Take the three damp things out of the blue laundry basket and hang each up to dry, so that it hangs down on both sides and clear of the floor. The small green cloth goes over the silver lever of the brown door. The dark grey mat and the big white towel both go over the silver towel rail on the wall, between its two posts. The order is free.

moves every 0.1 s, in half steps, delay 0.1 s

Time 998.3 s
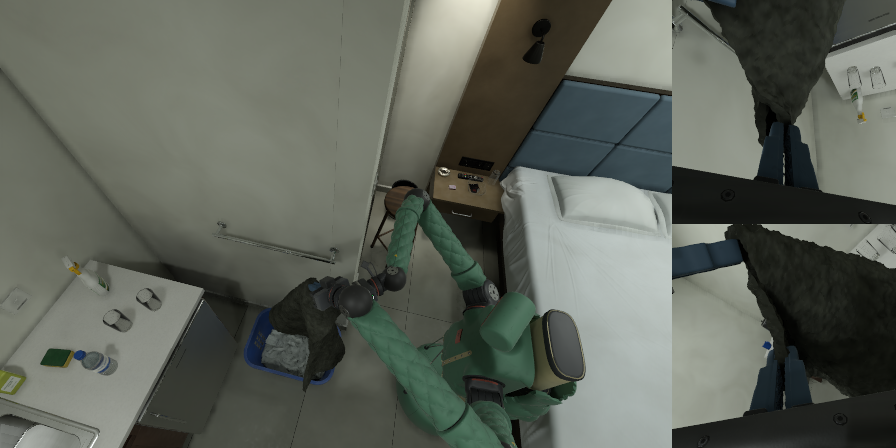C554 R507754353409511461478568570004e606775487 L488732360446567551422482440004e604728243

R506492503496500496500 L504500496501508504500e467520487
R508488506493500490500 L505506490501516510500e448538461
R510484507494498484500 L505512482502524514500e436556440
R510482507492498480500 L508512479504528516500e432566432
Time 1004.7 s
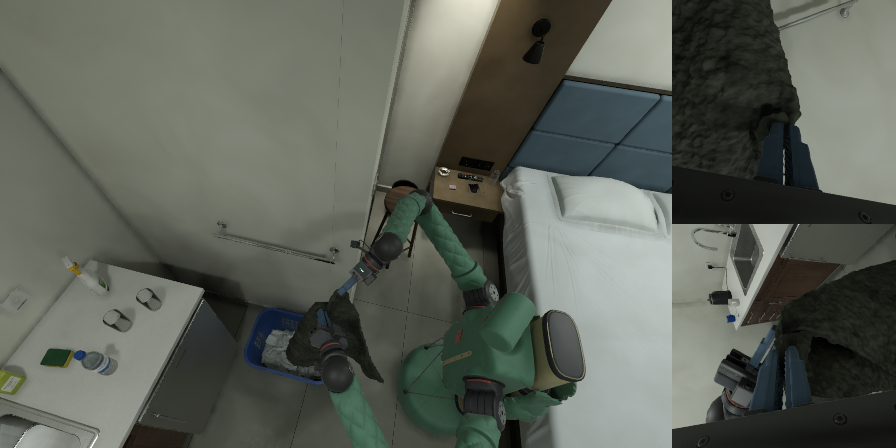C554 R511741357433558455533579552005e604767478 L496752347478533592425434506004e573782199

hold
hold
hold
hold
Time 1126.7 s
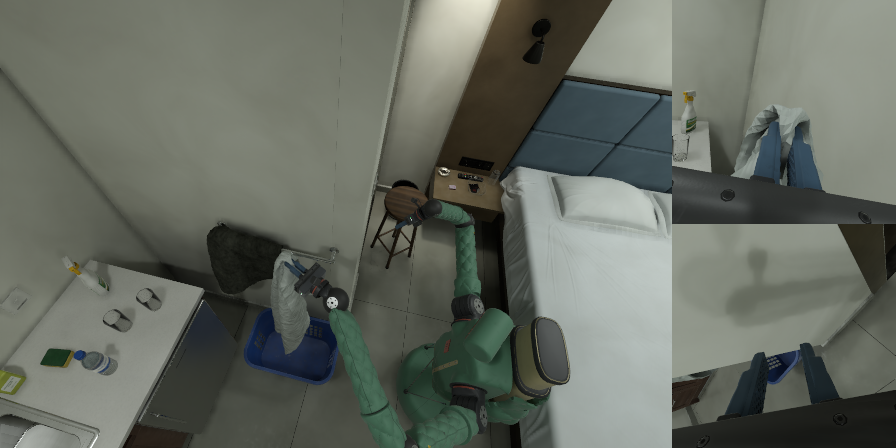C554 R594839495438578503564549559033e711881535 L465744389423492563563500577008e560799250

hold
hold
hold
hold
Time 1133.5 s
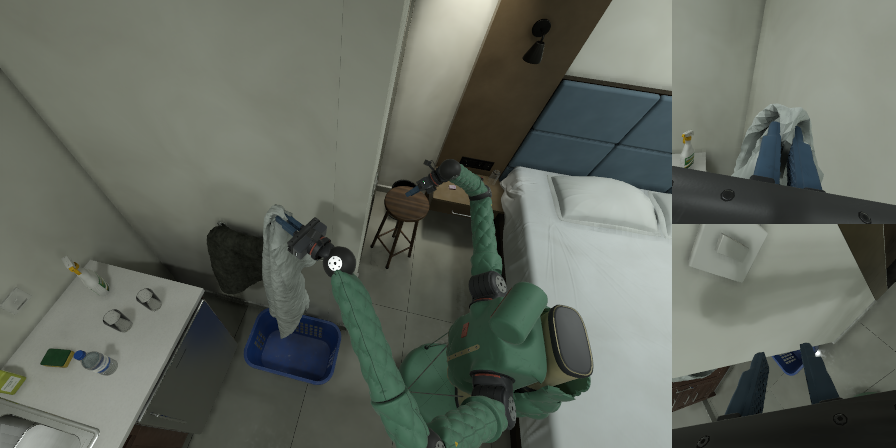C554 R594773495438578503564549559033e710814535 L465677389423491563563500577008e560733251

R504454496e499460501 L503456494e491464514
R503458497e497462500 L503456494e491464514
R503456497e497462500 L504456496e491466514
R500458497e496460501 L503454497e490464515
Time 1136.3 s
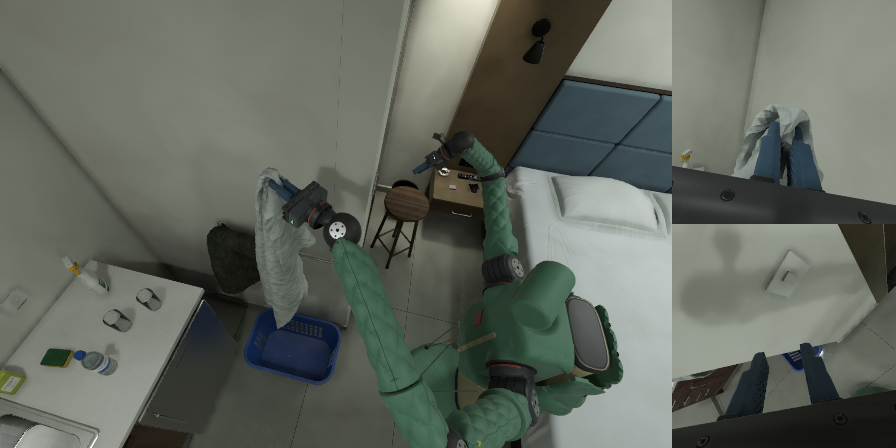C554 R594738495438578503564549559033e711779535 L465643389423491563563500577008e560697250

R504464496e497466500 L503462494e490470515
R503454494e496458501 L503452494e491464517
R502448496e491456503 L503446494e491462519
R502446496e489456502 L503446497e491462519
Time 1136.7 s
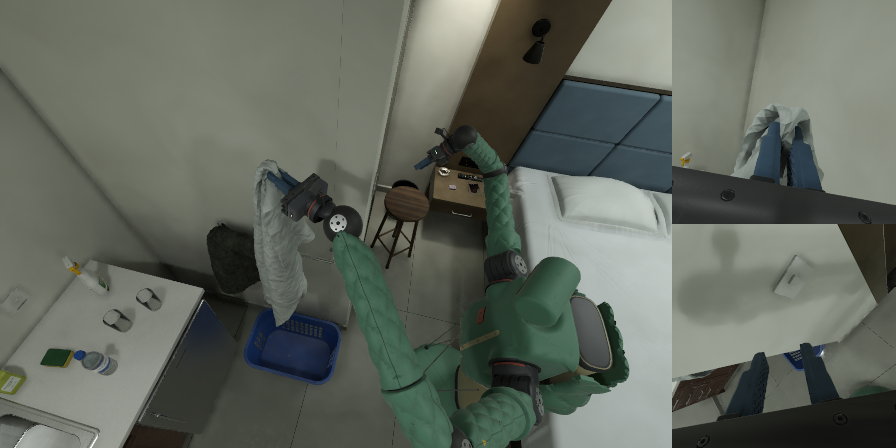C554 R594730495438578503564549559033e710771535 L465635389423491563563500577008e560689250

R500452497e491456503 L503450497e491462519
R503456497e497458500 L502456496e490464515
R504456496e499460501 L503456494e490464512
R502454496e496458501 L505452493e490462515
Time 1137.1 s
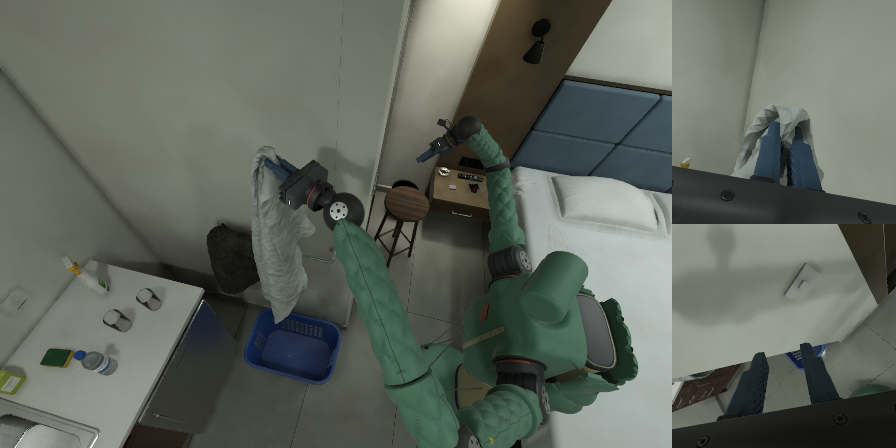C554 R594720495438578503564549559033e710762535 L465625389423491563563500577008e560681250

R502454496e496456501 L505452493e491460517
R504458496e497460500 L503458494e490464515
R502456496e496460501 L503456497e488464517
R502452496e494456500 L503452497e489460518
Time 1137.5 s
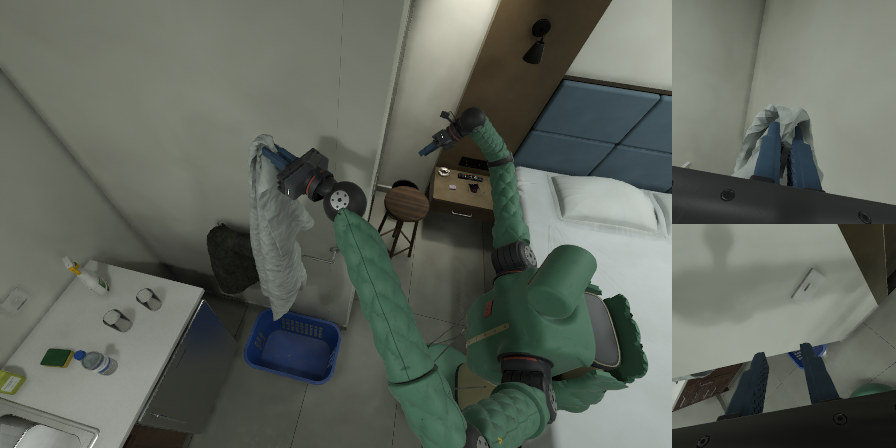C554 R594712495438578503564549559033e710753535 L465616389423491563563500577008e560672250

R503454497e496456501 L503454497e491462517
R503458497e497460500 L503456494e490464515
R502452496e496456501 L505452493e490462515
R503454494e496458501 L505454493e490462515
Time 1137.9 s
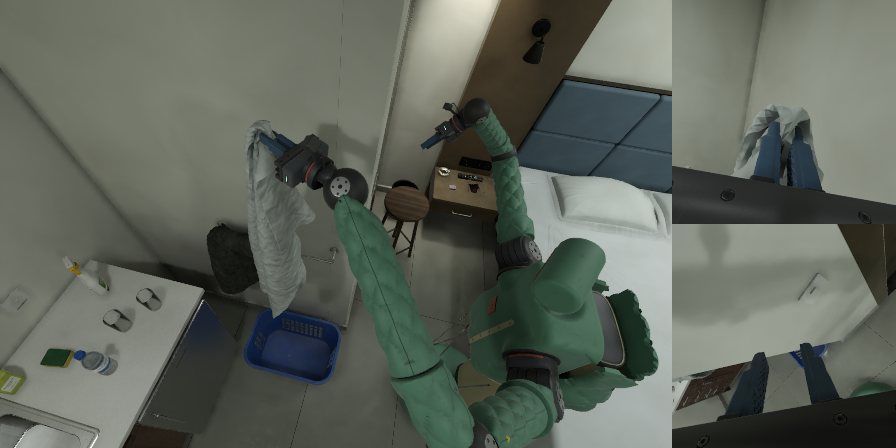C554 R594703495438578503564549559033e710744535 L465607389423491563563500577008e561663250

R503456494e497460500 L503456494e490464515
R502458496e496460501 L504454496e489464518
R503456497e496460501 L503456497e489464518
R503456497e496460501 L503456497e489464518
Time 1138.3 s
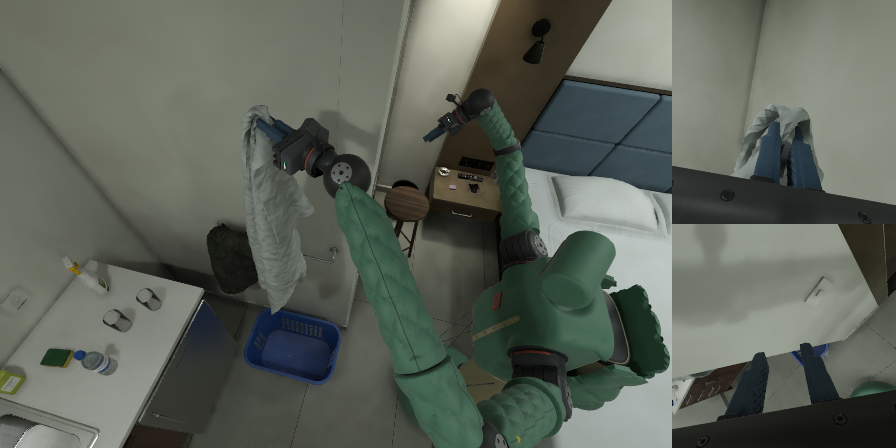C554 R594694495438578503564549559033e710735535 L465598389423491563563500577008e561654250

R503456497e497458500 L504456496e490464515
R503456494e497458500 L505456493e490464515
R503458494e496460501 L505456493e490466515
R503454494e493458501 L503454494e489464518
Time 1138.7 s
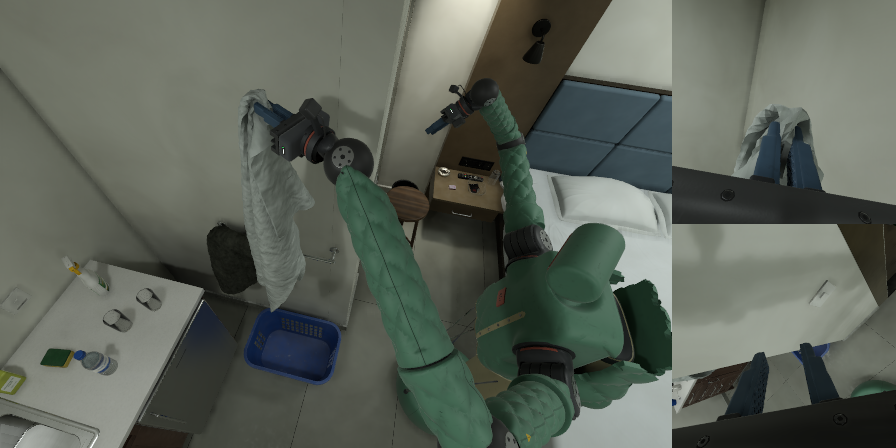C554 R594685495438578503564549559033e710727535 L465590389423491563563500578008e561645250

R502458496e496460501 L503456494e489464518
R502458496e497460500 L502458496e489464518
R503456497e496460501 L504456496e489464518
R504456496e494460500 L504456496e489464518
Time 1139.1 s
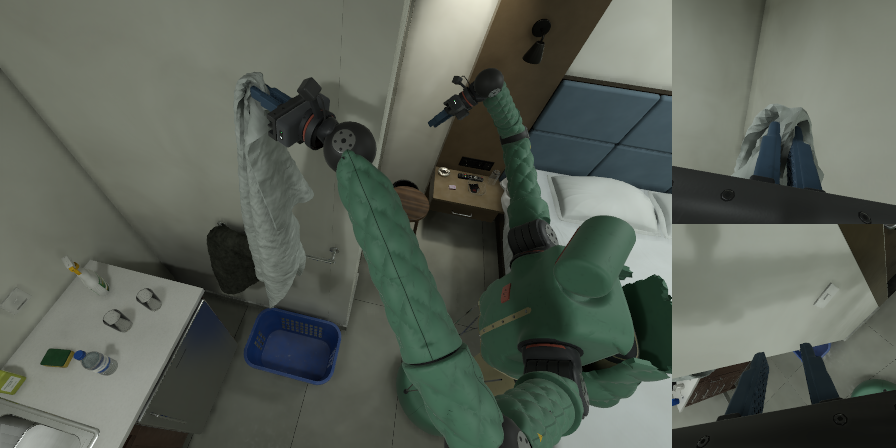C554 R594677495438578503564549559033e710718535 L465581389423491563563500577008e561637250

R503460494e496462501 L504458496e488466517
R503464494e500462500 L503464494e488466514
R502474496e503468500 L503472494e487472512
R503480497e500480500 L503480494e488486514
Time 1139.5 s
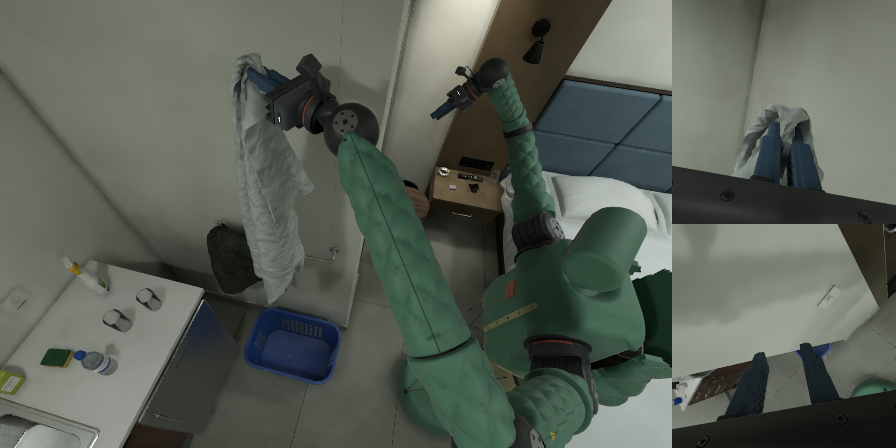C554 R594669495438578503564549559033e711711535 L465574389423491563563500578008e560629249

Le488498517
hold
R502494496
hold
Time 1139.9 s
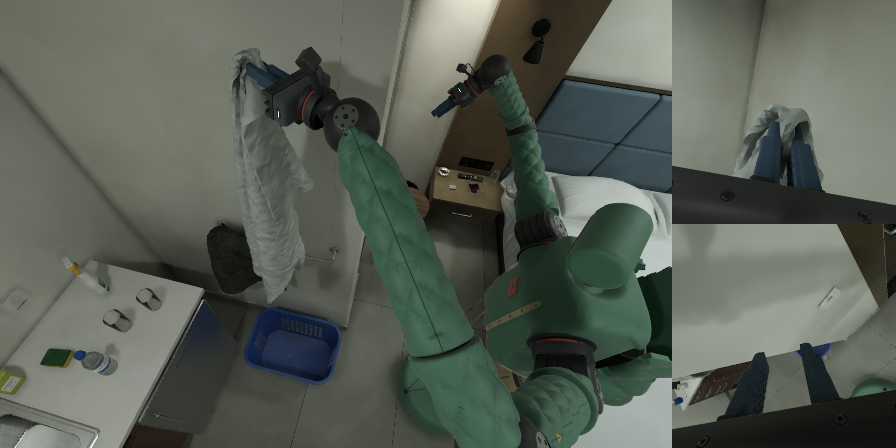C554 R594668495438578503564549559033e711710535 L465573389423491563563500577008e560628249

hold
hold
hold
hold
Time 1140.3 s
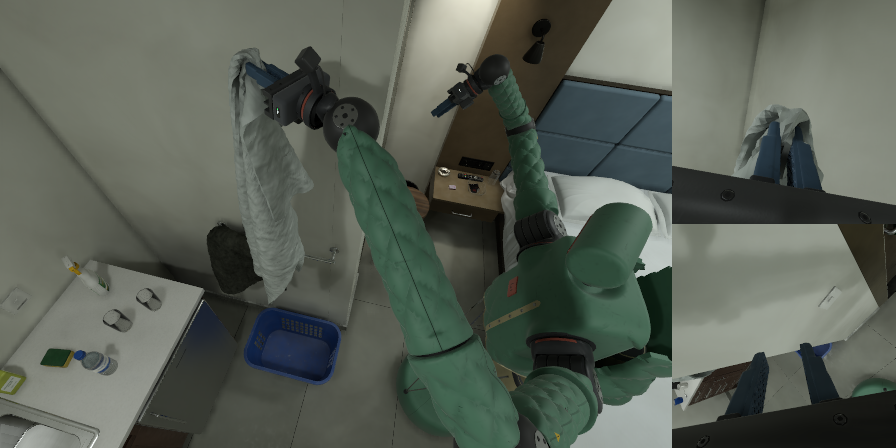C554 R594668495438578503564549559033e711710535 L465573389423491563563500577008e560628249

hold
hold
hold
hold
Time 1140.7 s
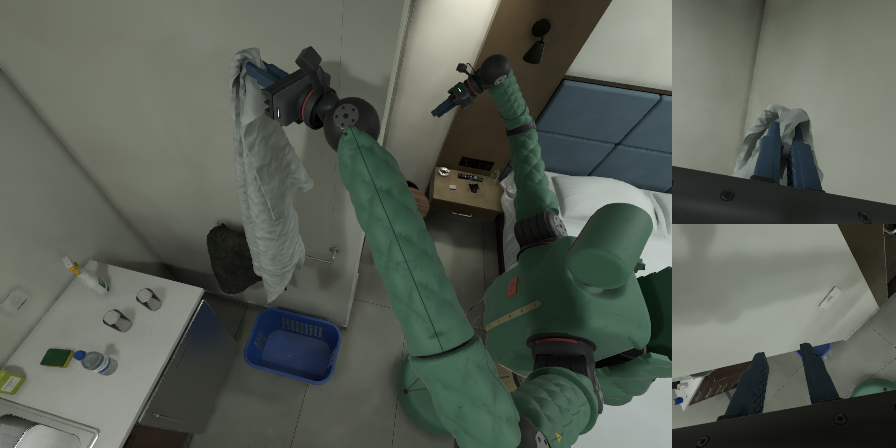C554 R594668495438578503564549559033e711710535 L465573389423491563563500577008e560628249

hold
hold
hold
hold
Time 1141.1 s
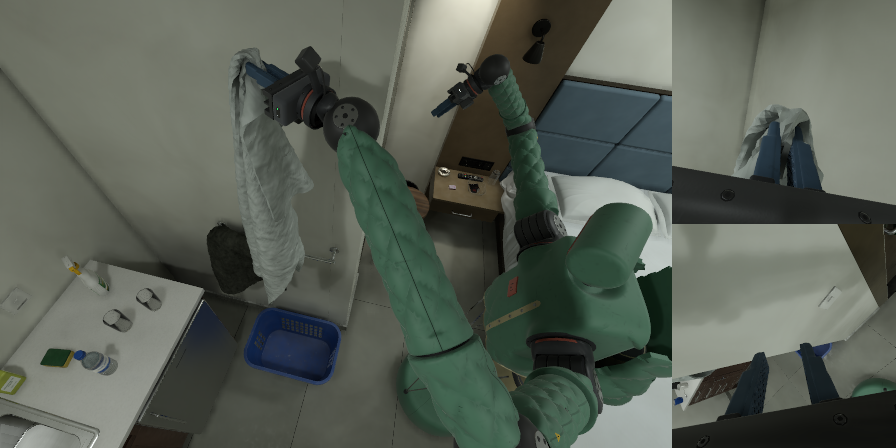C554 R594668495438578503564549559033e711710535 L465573389423491563563500577008e560628249

hold
hold
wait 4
L510498507501510501500
L516500523504520502500
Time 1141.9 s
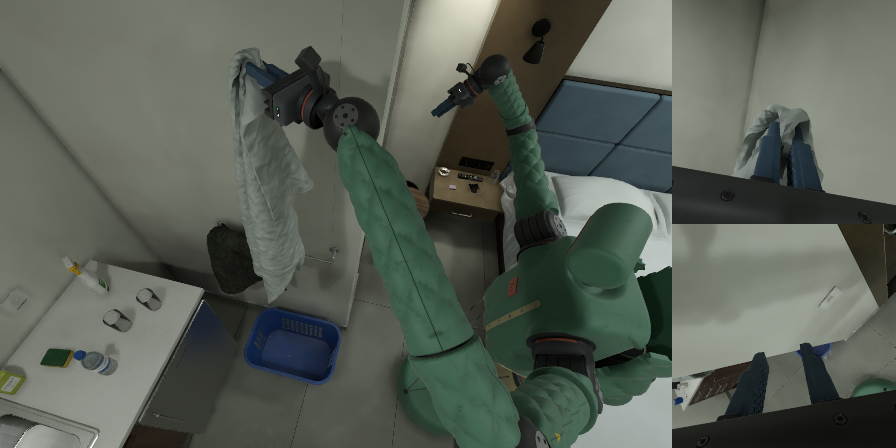C554 R594668495438578503564549559033e711710535 L466573390424491565565500576008e560629249

L521504540506528503500
L524508552505534506500
L526508555505536506500
L528506553507536505500
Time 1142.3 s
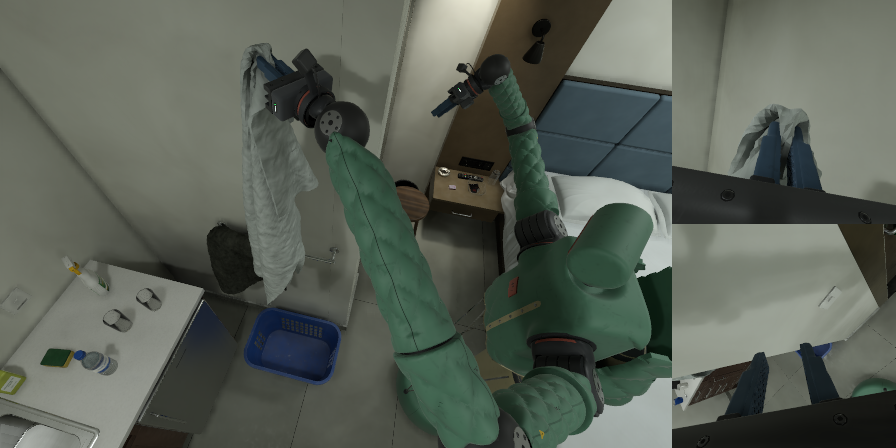C554 R594668495438578503564549559033e711710535 L470575401441488580580500560008e554634252

L529504549507536505500
L529504549507536505500
L528506548507536505500
L526508549507536505500
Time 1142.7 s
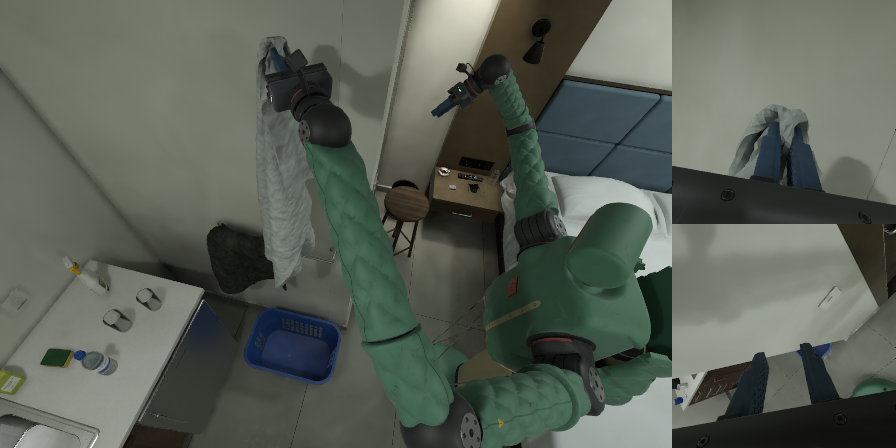C554 R594668495438578503564549559033e711710535 L475577413463484592593500537008e541649262

L525508548507526505500
L526508552506516503500
L531506553504510502500
L531506553504506502500
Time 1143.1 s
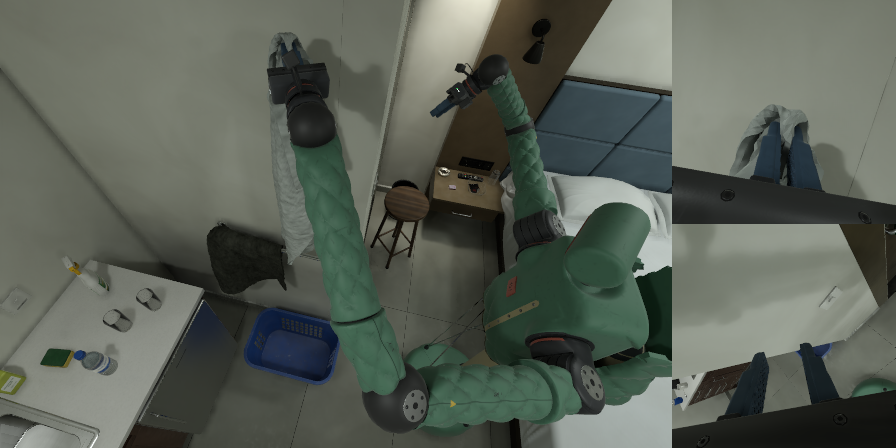C554 R593668495438578503564549559033e711710535 L479580425476480595597500524008e534659273

L528508553504506502500
L523510555
L519514556503506500500
L516512553504506502500
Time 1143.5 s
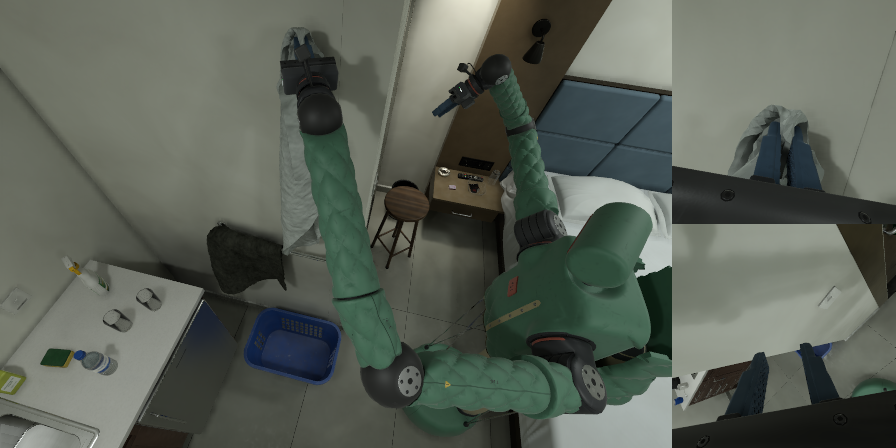C554 R595668495438578503564549559033e711710535 L484583438480479596598500521008e532661283

L515510546
L514504533503504500500
L515498513
L513496499501502501500
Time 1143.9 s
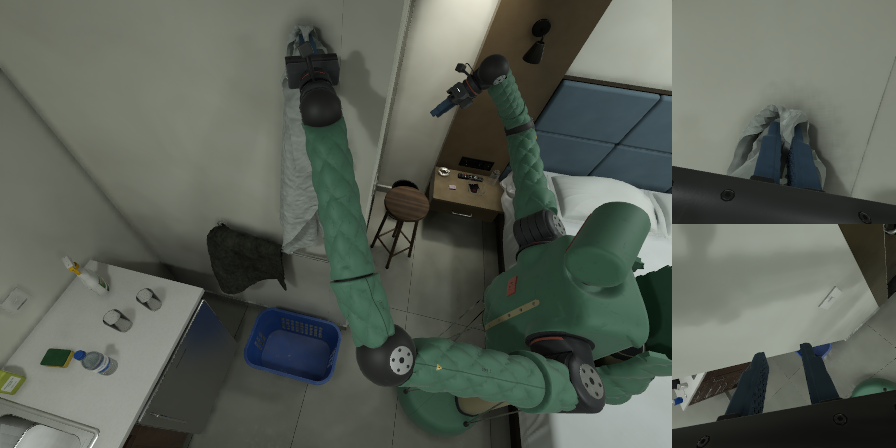C554 R594668496438578503564549559033e711710535 L485585446482478596598499518008e532662289

hold
hold
hold
hold
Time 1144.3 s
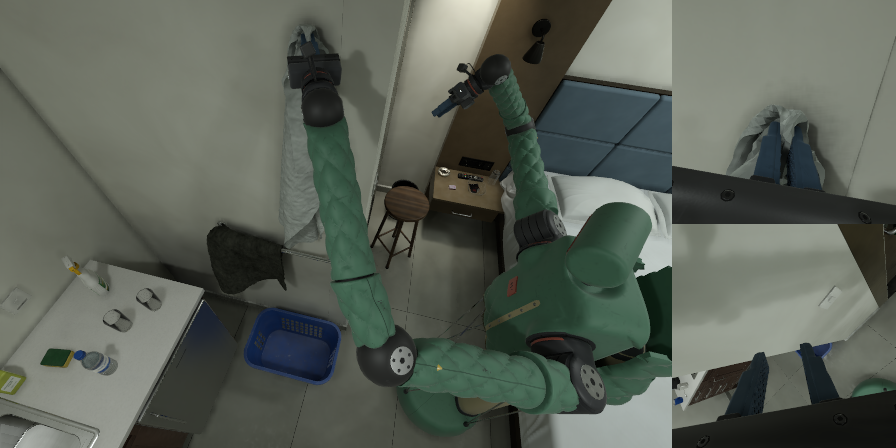C554 R594668495438578503564549559033e711710535 L486585446482478596598500518008e532662289

hold
hold
hold
hold
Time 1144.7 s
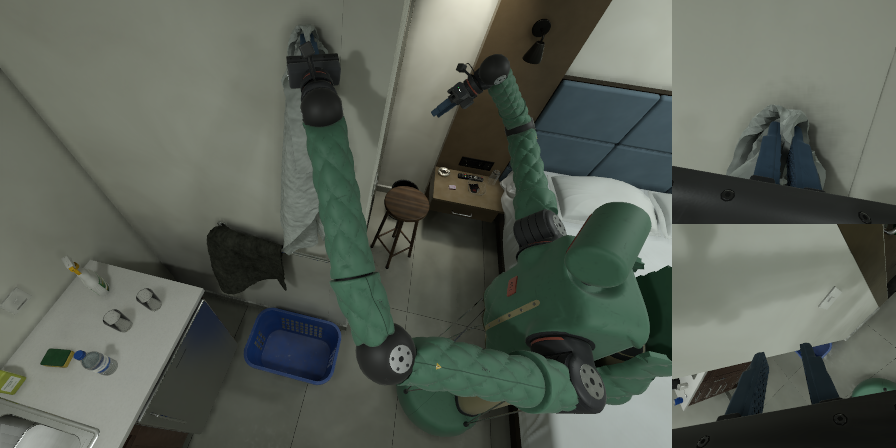C554 R594668496438578503564549559033e711710535 L486585446482478596598500518008e532662290

hold
hold
hold
hold
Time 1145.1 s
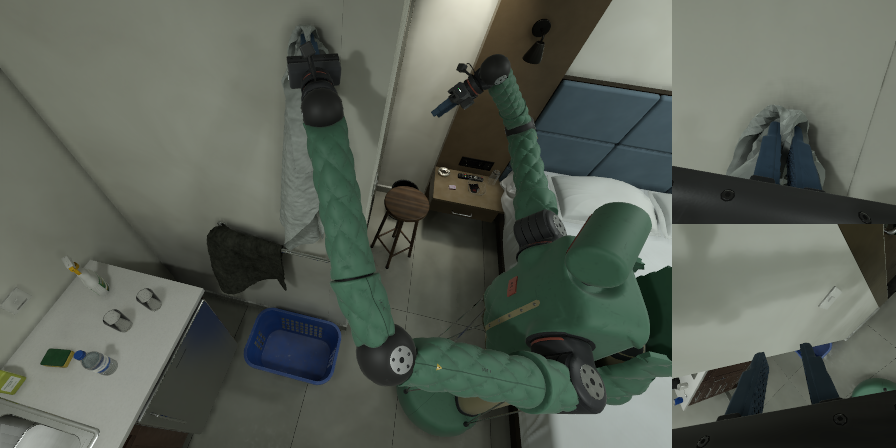C554 R594668495438578503564549559033e711710535 L486585446482478596598500518008e532662290

hold
hold
hold
hold
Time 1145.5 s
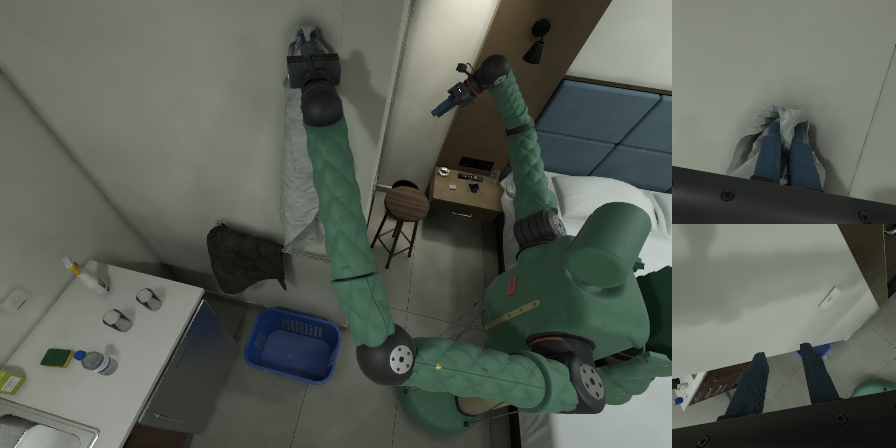C554 R594668495438578503564549559033e711710535 L486585446482478596598500518008e532662290

hold
hold
hold
hold
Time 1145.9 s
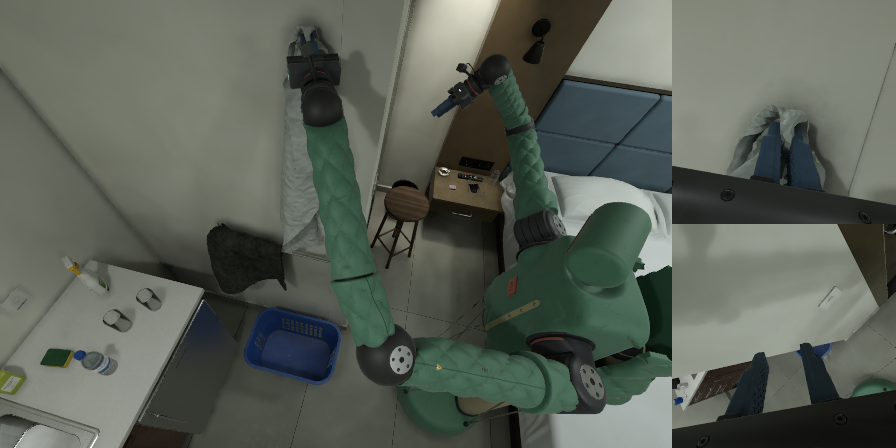C554 R594668495438578503564549559033e711710535 L486585446482478596598500518008e532662290

hold
hold
hold
hold
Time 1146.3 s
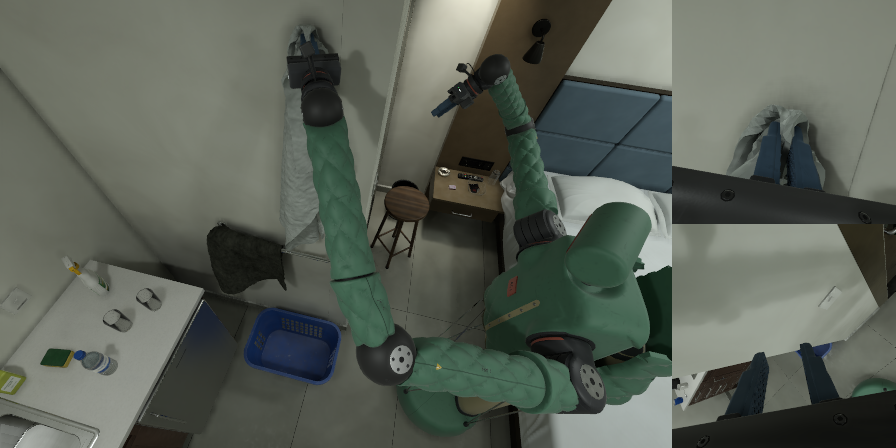C554 R594668495438578503564549559033e711710535 L486585446482478596598500518008e532662290

hold
hold
hold
hold
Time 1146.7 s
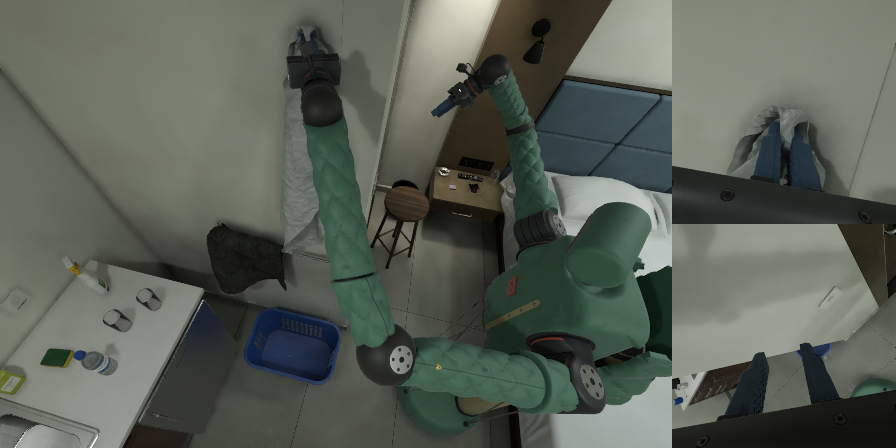C554 R594668495438578503564549559033e711710535 L486585446482478596598500518008e532662290

hold
hold
hold
hold
hold
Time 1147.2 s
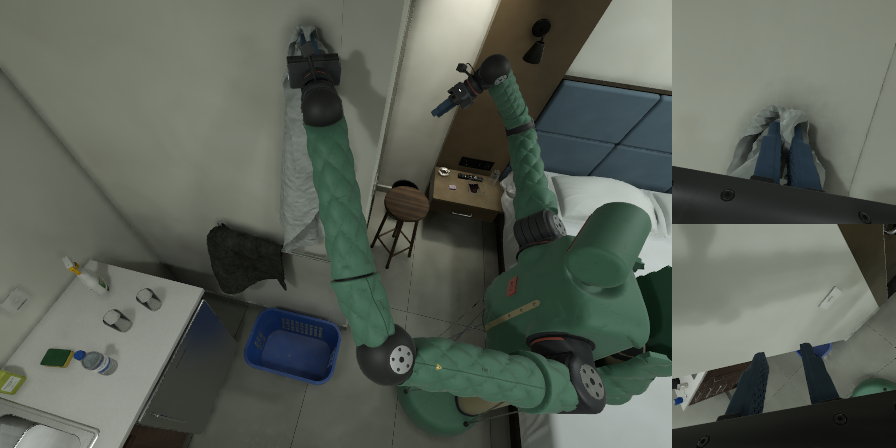C554 R594668495438578503564549559033e711710535 L486585446482478596598500518008e532662290

hold
hold
hold
hold
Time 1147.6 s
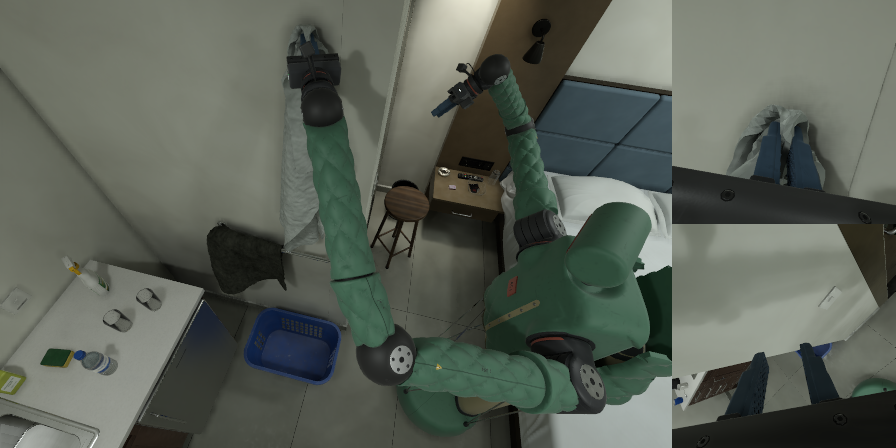C554 R594668495438578503564549559033e711710535 L486585446482478596598500518008e532662290

hold
hold
hold
hold
hold
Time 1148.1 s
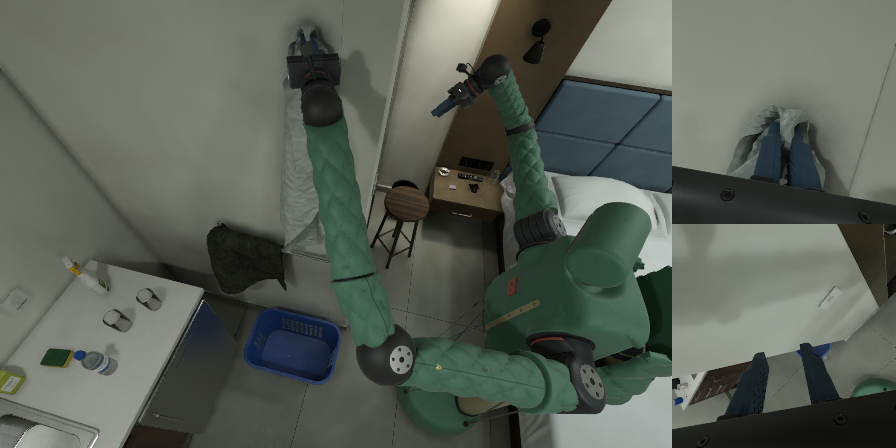C554 R594668495438578503564549559033e711710535 L486585446482478596598500518008e532662290

hold
hold
L512510495
L517526495
L519542494500500500500
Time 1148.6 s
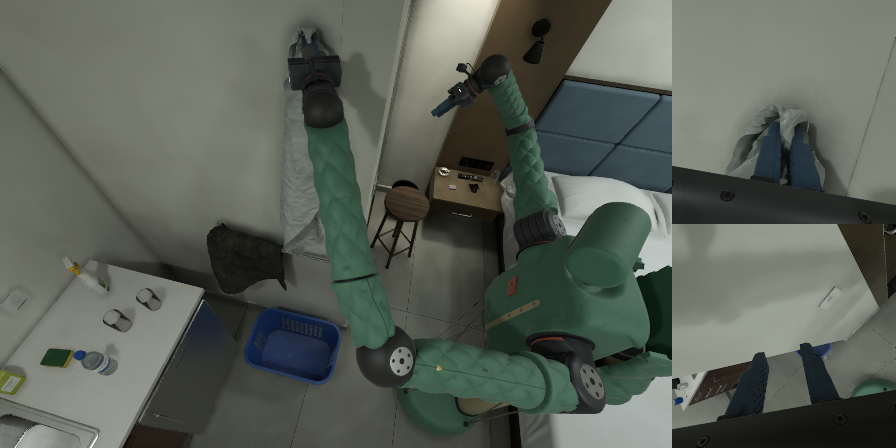C554 R594668495438578503564549559033e711710535 L487589446482478596598500518008e532663287

L521550494
L521558497
L519558496499502501500
L514558498
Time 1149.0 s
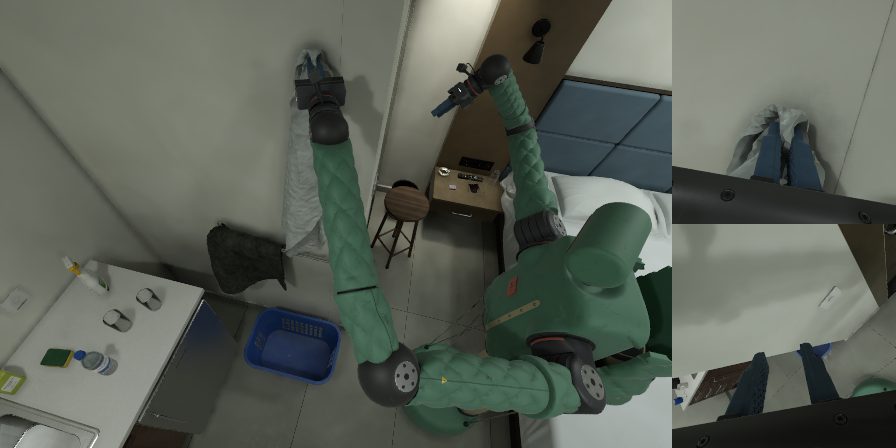C554 R594668495438578503564549559033e711710535 L490601445482479596598500518008e532662279

L509560497
L507562499500500500500
L507560499499500499500
L511558498
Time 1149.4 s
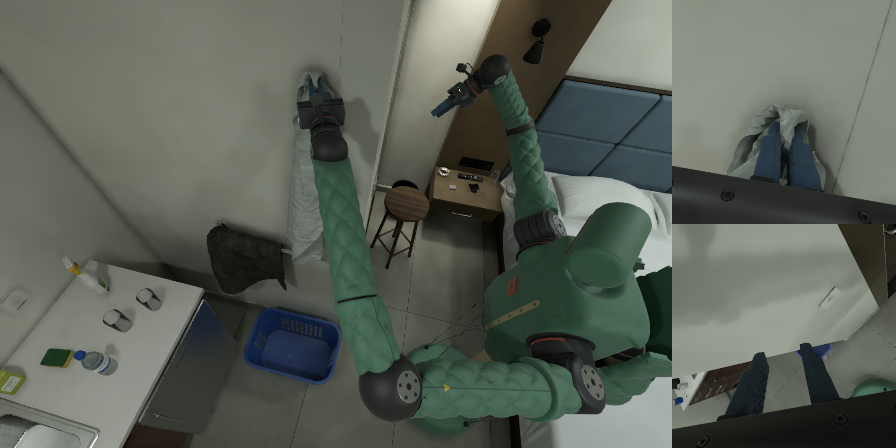C554 R594668495438578503564549559033e711710535 L490615446482480596598499519008e533660274

L511558498499502501500
L513558499
L507564499
L510560499500500500500
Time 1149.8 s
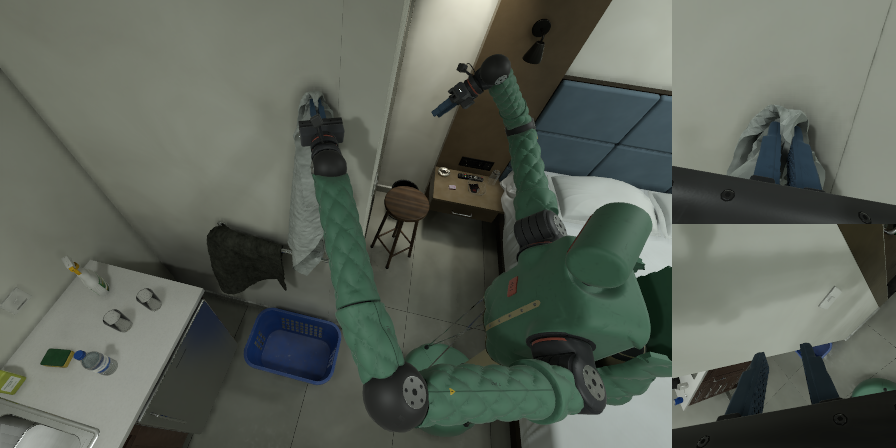C554 R594668495438578503564549559033e711710535 L490629445482480596598500518008e534659271

L510564499497500500500
L513560499
L510558499
L509550497
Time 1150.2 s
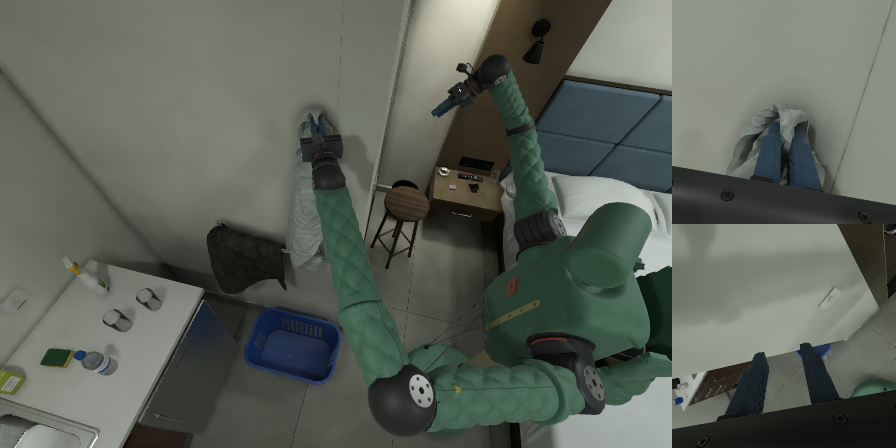C554 R594668495438578503564549559033e711710535 L490642446482482597598500519008e535657269

L506540497
L507518499e489518518
L507504499e492512518
L511494498500500500500e488520517
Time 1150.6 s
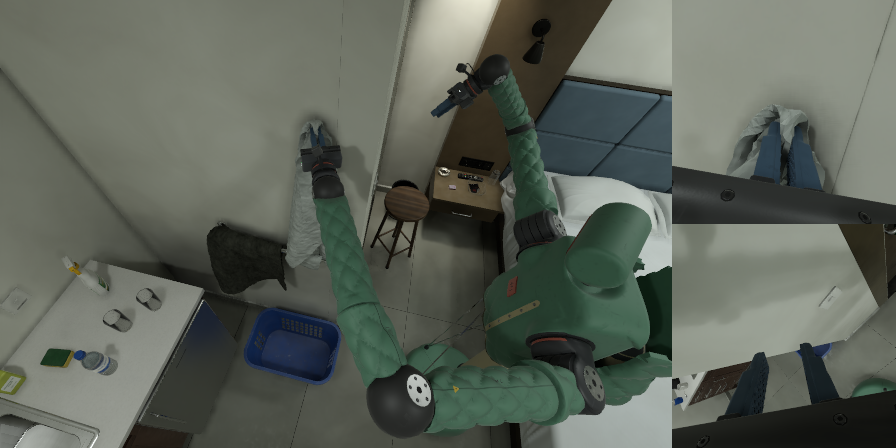C554 R594668495438578503564549559033e711710535 L490649446482482597598500519008e536656269

Le484528515
hold
L506494497
hold
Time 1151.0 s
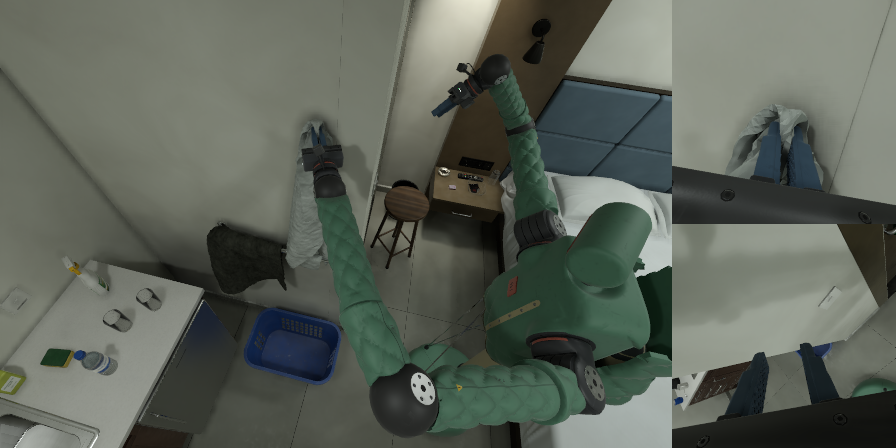C554 R594668495438578503564549559033e711710535 L490648446481483597598500519007e536656269

hold
hold
hold
hold
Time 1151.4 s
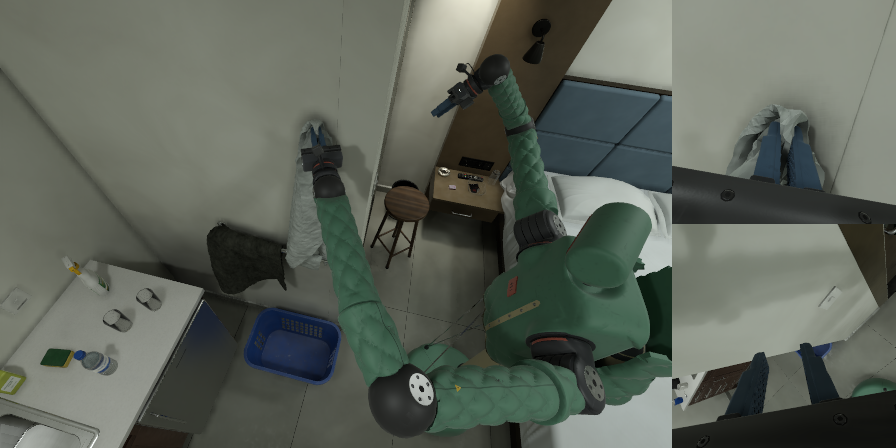C554 R594668495438578503564549559033e711710535 L490648446481483597598500519008e536656269

hold
hold
hold
hold
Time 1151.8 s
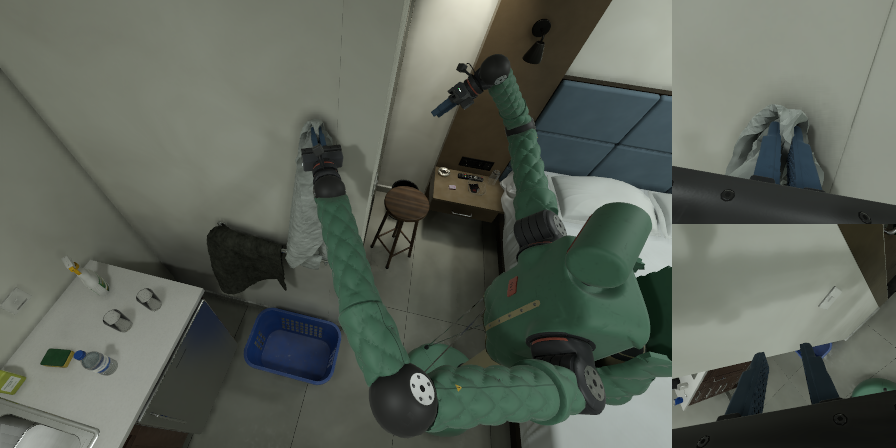C554 R594668495438578503564549559033e711710535 L490648446481483597598500519008e536656269

hold
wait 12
L503512497
L499528499500502500500
L494546500
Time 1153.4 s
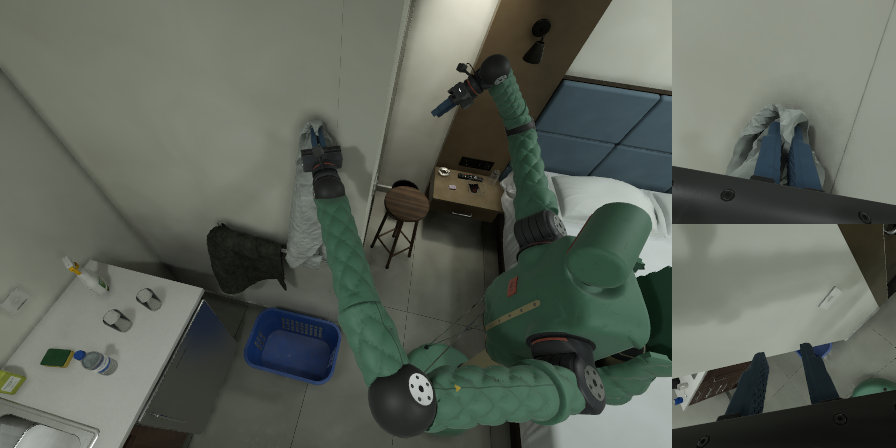C554 R594668495438578503564549559033e711710535 L490651446481483597598500519008e534659269

L491554503499502501500
L491560503e475552520
L493558501499500499500e478546520
L496558501e475556520
